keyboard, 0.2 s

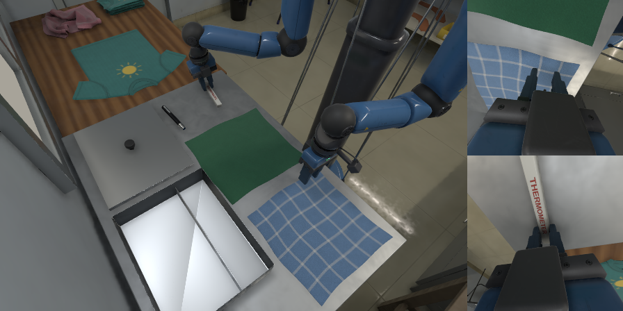R -89 712 852, 14 99 7, -89 16 -43, 20. L 233 672 416, -6 100 -4, 81 7 58, 32. Base. Camera 729, 2 81 58, 100 -2 0

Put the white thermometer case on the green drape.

R> d1 r22 s12 x20
